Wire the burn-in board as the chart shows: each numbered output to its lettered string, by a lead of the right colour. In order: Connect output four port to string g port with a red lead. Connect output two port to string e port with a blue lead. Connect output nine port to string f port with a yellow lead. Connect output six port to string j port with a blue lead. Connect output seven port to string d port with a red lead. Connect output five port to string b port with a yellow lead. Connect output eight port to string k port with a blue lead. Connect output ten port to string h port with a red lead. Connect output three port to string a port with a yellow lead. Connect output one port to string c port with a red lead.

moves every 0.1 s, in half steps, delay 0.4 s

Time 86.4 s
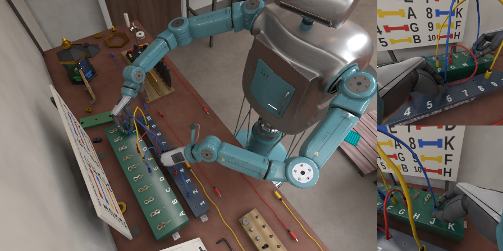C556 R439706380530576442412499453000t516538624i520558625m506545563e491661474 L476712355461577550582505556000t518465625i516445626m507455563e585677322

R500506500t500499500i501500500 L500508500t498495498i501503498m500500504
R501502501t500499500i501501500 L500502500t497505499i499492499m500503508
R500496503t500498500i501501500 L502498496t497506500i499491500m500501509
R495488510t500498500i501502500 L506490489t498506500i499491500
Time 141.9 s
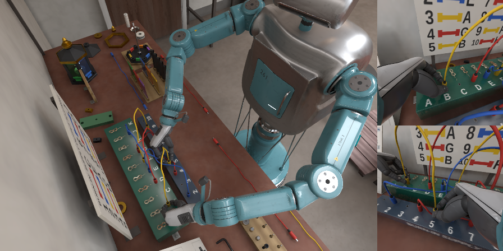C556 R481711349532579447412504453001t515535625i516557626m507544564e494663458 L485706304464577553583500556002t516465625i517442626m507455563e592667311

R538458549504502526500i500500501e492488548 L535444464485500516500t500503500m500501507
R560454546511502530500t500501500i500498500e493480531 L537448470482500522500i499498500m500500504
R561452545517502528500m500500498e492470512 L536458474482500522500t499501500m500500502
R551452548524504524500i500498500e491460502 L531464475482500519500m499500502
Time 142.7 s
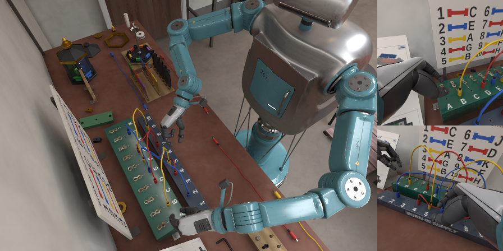C556 R489699363512586451413485453011t515529624i515565625m506544576e491659471 L494690293452577542581520555009t516470624i516436625m507456569e607664303

R470470586527502506500e501458555 L526458493480496507500m500500502
R461476586525502504500e504466561 L527458492480494505500m500500502
R453490579525502504500e507476558 L534462493480492502500
R446506575524502503500e510486553 L540466497483494499500
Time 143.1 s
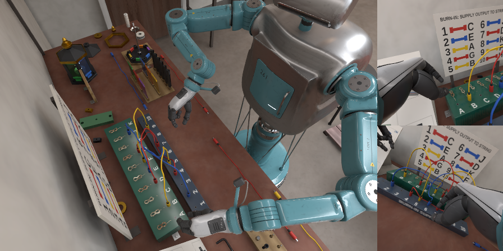C556 R492689379498595469413483453010t515529624i515565626m506544575e489649475 L500681289443577530577537552009t515470624i516436625m506457571e617661300

R439524567524500503500 L546474497489494494500
R437540559524500503500 L550480499494496490500
R435554547521500503500 L552486499496496487500
R435562539518500502500 L555492499498498483500
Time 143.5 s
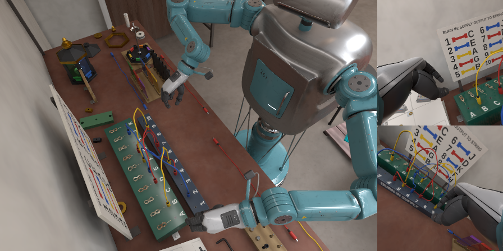C556 R484685398494599487413488452010t515529624i515565626m506544575e490642487 L506672287439578515573547549009t515470624i516436625m506457573e625658299

R436566533518500502500 L561494499500498482500
R437568532517500504500 L568494501500498479500
R442566531514500504500e500516497 L578492500501498475500
R449562532512500505500e500514497 L586492501502498472500
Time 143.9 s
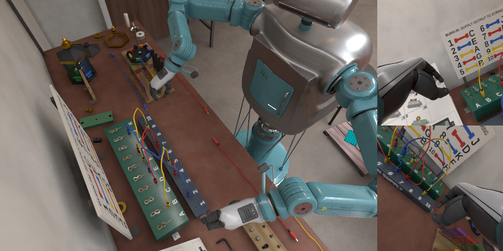C556 R470693411492600504413495450010t515529624i515565626m506544575e492643495 L517668286444582508574546549009t515470624i516436625m506457574e633654298

R462548526509500508500 L588492502499500472500
R473538521507500507500 L582492502500500473500
R482526516504500504500 L565494501500500479500
R488518511503500503500 L547496498499500484500
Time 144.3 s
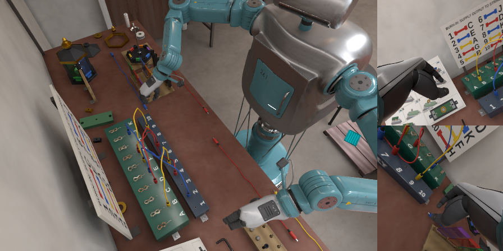C556 R457707418490598516413500450010t515529624i515565626m506544575e492647495 L532667286457590506579534551009t515470624i516436625m506457574e643648299

R494510505 L526498499499500490500
hold
hold
hold
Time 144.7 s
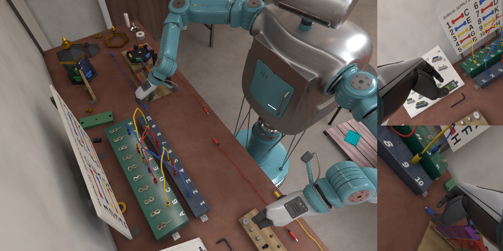C556 R450715424486597522414499450010t515529624i515565626m506544575e492650495 L550665287474596506584520551009t515470624i516436625m506457574e653643301

R500504497499498501500
R499510496497496503500
R497518497
R499520499
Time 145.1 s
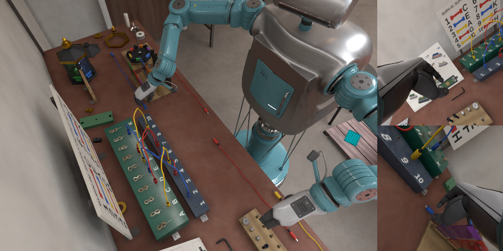C556 R449717424485596522414498450010t515529624i515565626m506544575e492651496 L553665286478597505584516551009t515470624i516436625m506457574e654643302

R500520500
R500516500
R500512500
R500510500
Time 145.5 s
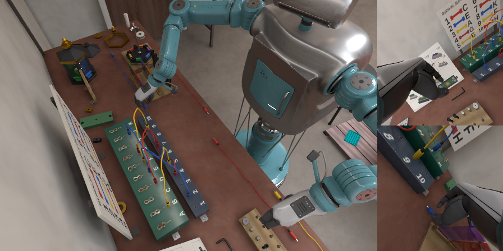C556 R449719424484596521414497448010t515529624i515565626m506544575e493652496 L553665286478597505584516551009t515470624i516436625m506457574e654643302

hold
hold
R500502500t500502500i500496500
Rt500504500i500494500
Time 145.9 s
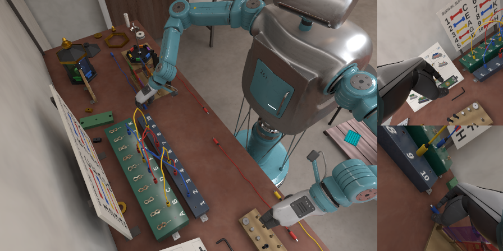C556 R449722424484596521414497448010t515529624i515565626m506544575e493653495 L553665286478597505584516551009t515470624i516436625m506457574e654643302

Ri501494500
Rt501504500i501494500
Rt501504500i501494500
Rt501504500i501494500
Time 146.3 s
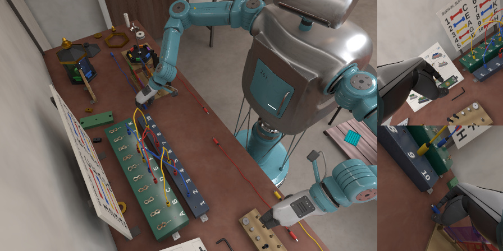C556 R449723424484597521414497448009t514529624i515563626m506544575e493654495 L553665286478597505584516551009t515470624i516436625m506457574e654643302

Rt501502500i500497499
Rt501506498i501493497m500500498
Rt501509497i501490496m500500497
Rm500500497
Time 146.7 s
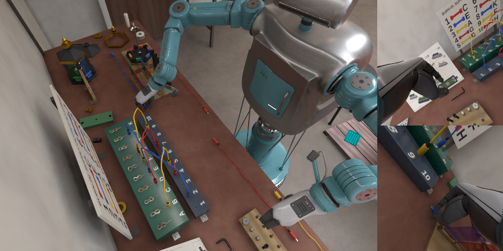C556 R449723424484596521414497448003t514532625i516557626m506544575e493654495 L553665286478597505584516551009t515470624i516436625m506457574e654643302

Rt502511497i502490497m500500497
Rm500500497
Rt502510497m500500497
hold
